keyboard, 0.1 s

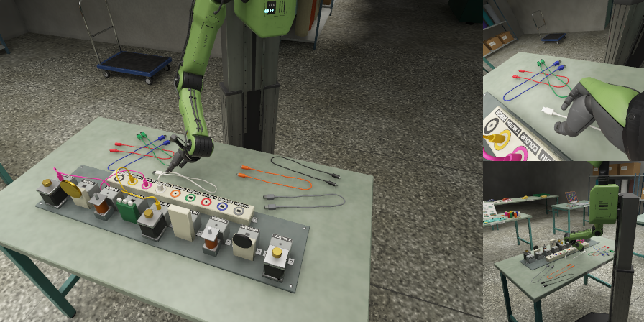R -273 741 815, -67 73 -15, 5 25 97, 17, tips 15 24 124, 15 69 126, 6 43 75, -10 40 66. Base. Camera 796, -1 66 75, 100 1 0

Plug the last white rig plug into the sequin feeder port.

> a4 f3 w1 i1 e1 x1 B 1 0 0.0
